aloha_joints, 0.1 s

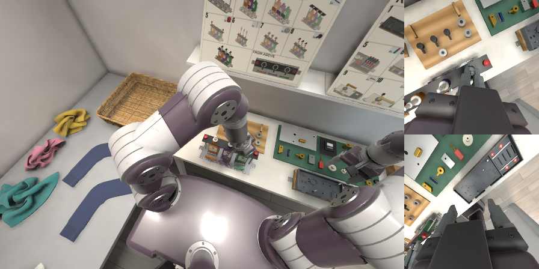R joints 33 21 18 104 1 37 -2, 376 -394 215, 0 1 -100, -53 -85 -1, 74. L joints -37 8 43 110 1 -7 0, 370 -46 167, 35 -26 -90, -60 -80 0, 10. Torso joints 762. Base. Camera 5 23 822, 47 19 -86, 36 -93 0
[-0.649, 0.147, 0.757, 1.911, 0.017, -0.127, -0.008, 0.11, 0.580, 0.366, 0.318, 1.810, 0.012, 0.648, -0.027, 0.78, 0.762, 0.000, 0.000, 0.000]

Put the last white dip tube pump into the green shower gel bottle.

[-0.648, 0.151, 0.756, 1.907, 0.015, -0.126, -0.007, 0.27, 0.580, 0.367, 0.318, 1.808, 0.012, 0.648, -0.027, 0.78, 0.762, 0.000, 0.000, 0.000]
